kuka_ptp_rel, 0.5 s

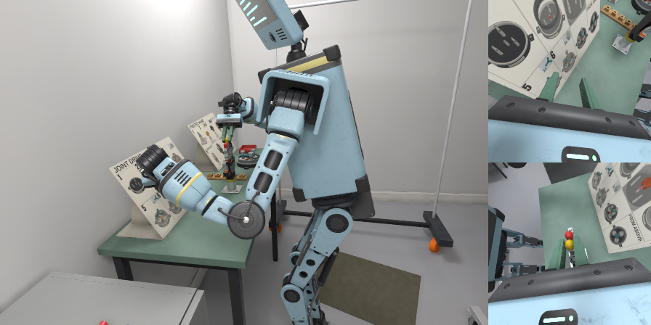R joints 58 35 -39 123 -93 83 -26, 368 -57 1050, -7 71 -71, 100 9 0, 16. L joints 28 34 7 110 74 -94 136, 457 299 971, 32 -63 -71, -89 -46 0, 41. Torso joints 488. Base. Camera -102 1049 1354, 32 -89 -33, -95 -31 -7

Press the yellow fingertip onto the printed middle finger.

R: PTP_REL {A1 -0.86, A2 0.20, A3 -0.34, A4 -0.25, A5 -0.61, A6 -0.61, A7 -0.90}
R: GRIP(0.0)
L: PTP_REL {A1 0.13, A2 0.00, A3 -0.06, A4 -0.07, A5 -0.01, A6 -0.02, A7 0.02}
